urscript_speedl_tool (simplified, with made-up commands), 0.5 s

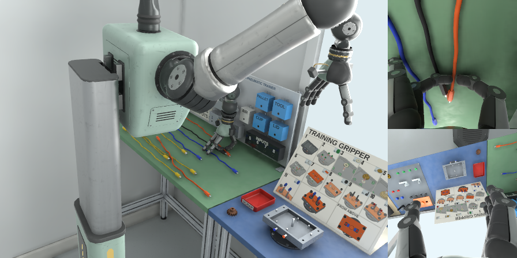R 407 370 975, 0 100 0, -49 0 87, 126, tips 0 -75 145, 23 74 147, 0 74 147, -23 74 147. L 197 848 1581, -4 100 -9, 92 7 39, 5, tips 0 16 126, 23 -97 134, 0 -7 125, -23 -97 134. Base. Camera 1707, 3 42 91, 100 -6 0

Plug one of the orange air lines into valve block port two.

right: speedl(in_tool([0.000, 0.000, 0.000, 0.00, 0.00, 0.00]), a=5)
right: rq_move(0)
right: set_thumb([0.000, 0.000, 0.000])
right: set_index([0.000, 0.000, 0.000])
right: set_middle([0.000, 0.000, 0.000])
right: set_ring([0.000, 0.000, 0.000])
left: speedl(in_tool([-0.001, 0.002, 0.004, 0.00, 0.00, 0.00]), a=5)
left: rq_move(203)
left: set_thumb([0.000, 0.018, 0.014])
left: set_index([0.000, -0.011, -0.011])
left: set_middle([0.000, -0.057, 0.030])
left: set_ring([0.000, -0.011, -0.010])
set_base([0.000, 0.000, 0.000])
